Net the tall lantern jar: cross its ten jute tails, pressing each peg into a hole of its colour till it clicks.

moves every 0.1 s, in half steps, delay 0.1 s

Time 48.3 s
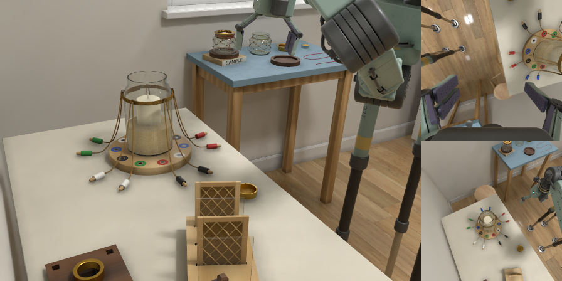C525 R533565516488599508403490480120e559535428

hold
B500498500
B500494500
B500488500
B501481500
B501475500
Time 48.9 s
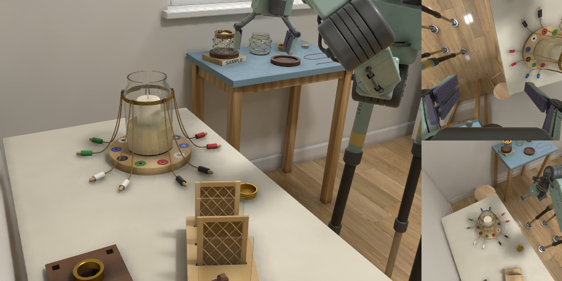C525 R531565519488599508403490480120e558535431

B501470500
B501466500
B501462500
B501459499
B501458499
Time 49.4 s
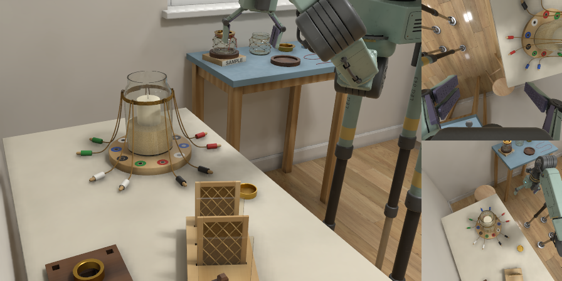C525 R524565535488599508403490480120e551535445

B501456500
B501457500
B502458500
B502460500
B501462500
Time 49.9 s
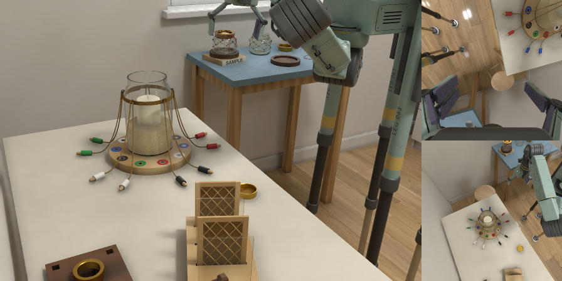C525 R514565557488599508403490480120e540535469

B501466499
B501471499
B501477500
B500483500
B500489500
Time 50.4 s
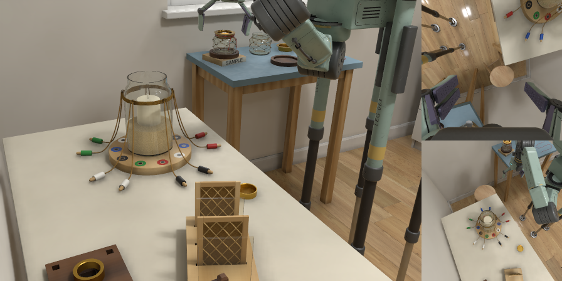C525 R509565571488599508403490480120e534535483

hold
hold
hold
hold
hold
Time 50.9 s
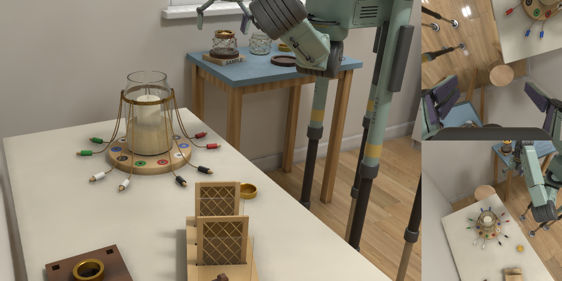C525 R508565571488599508403490480120e534535483

R496508488501508512460
R495516474501518524460
R492528458497528535460
R488540446491536540460e538578445
R480554429480546533460e573566441
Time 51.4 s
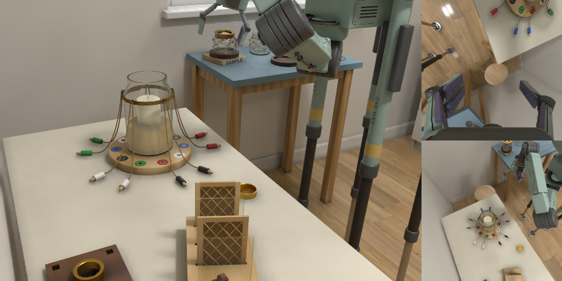C525 R506570564468594510405468498097e539547475

R475566413469552519460e591552447
R472574405462552504460e588540459
R470580407461552492460e563542471
R469582408463550488460e560530479
R468584411469546486465e553528484
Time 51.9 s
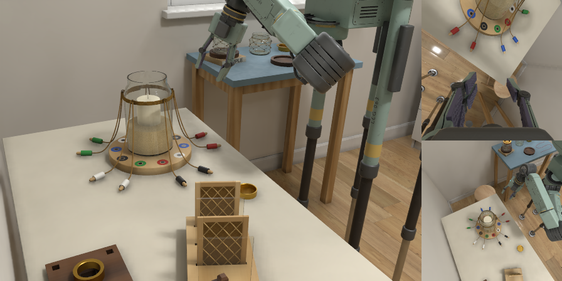C525 R499590541466594499418471550051e559559465

R469588415477540480500
R468590421485536471500
R472584435496528465500e495534497
R479572448502520463500e493498501
R486556463505512471500e488490504
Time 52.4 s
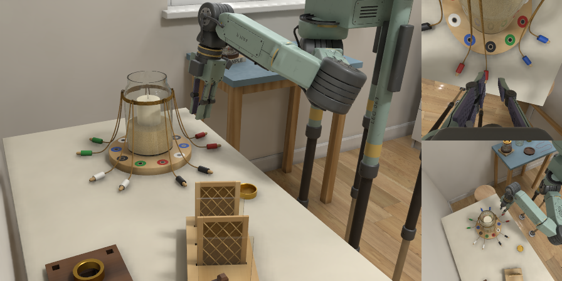C525 R492609523487599497433493574026e563568463

R489538476506506478500
R494520489
hold
hold
R500498500500500500500
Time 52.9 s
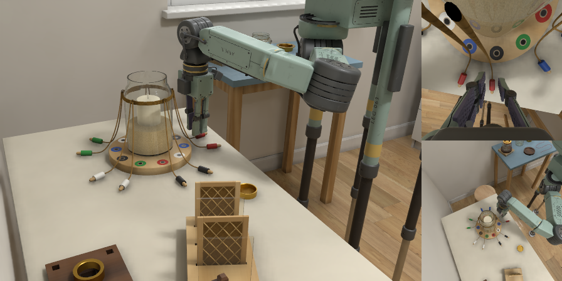C525 R491616519500600500436500576026e561568463

hold
hold
R502510503499500498500
R502520506
R502522506
